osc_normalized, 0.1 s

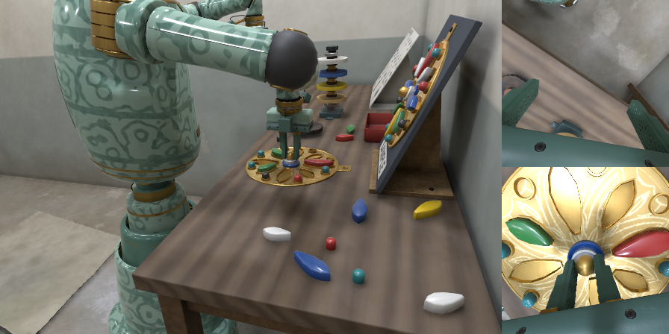R 399 -75 33, -1 3 -100, 90 -43 -2, 22. L 353 359 221, 1 0 -100, 0 100 0, 110. Base. Camera 281 -929 388, 1 91 -41, 100 -5 -8

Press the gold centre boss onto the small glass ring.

[-0.002, -0.005, -0.006, 0.000, 0.000, 0.000, 0.33, 0.000, 0.000, 0.000, 0.000, 0.000, 0.000, -1.00, 0.000, 0.000, 0.000]
